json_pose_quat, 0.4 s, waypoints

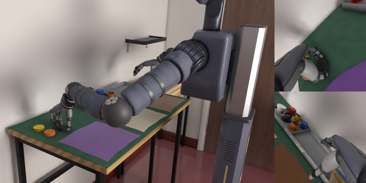R 496 -283 122, 27 12 -96, 87 41 29, 96, tips 15 -12 123, 21 106 124, 4 106 125, -13 107 122, -28 104 102. L 560 346 15, 0 -1 -100, -99 16 0, 44, tips 15 -17 125, 24 -75 126, 7 -77 125, -10 -40 66, -21 -39 59. Base. Camera -226 1129 541, 45 -84 -31, -87 -49 5
{"right": {"position": [0.496, -0.283, 0.122], "rotation": [0.079, 0.531, 0.835, 0.125], "gripper": 0.096, "thumb": [0.015, -0.012, 0.123], "index": [0.021, 0.106, 0.124], "middle": [0.004, 0.106, 0.125], "ring": [-0.013, 0.107, 0.122], "little": [-0.028, 0.104, 0.102]}, "left": {"position": [0.560, 0.346, 0.015], "rotation": [0.003, 0.648, -0.762, 0.003], "gripper": 0.044, "thumb": [0.015, -0.017, 0.125], "index": [0.024, -0.075, 0.126], "middle": [0.007, -0.077, 0.125], "ring": [-0.010, -0.040, 0.066], "little": [-0.021, -0.039, 0.059]}, "base": [0.000, 0.000, 0.000]}

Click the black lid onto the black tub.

{"left": {"position": [0.560, 0.346, 0.014], "rotation": [0.004, 0.648, -0.762, 0.002], "gripper": 0.026, "thumb": [0.016, -0.026, 0.123], "index": [0.024, -0.067, 0.125], "middle": [0.006, -0.071, 0.125], "ring": [-0.010, -0.040, 0.065]}}
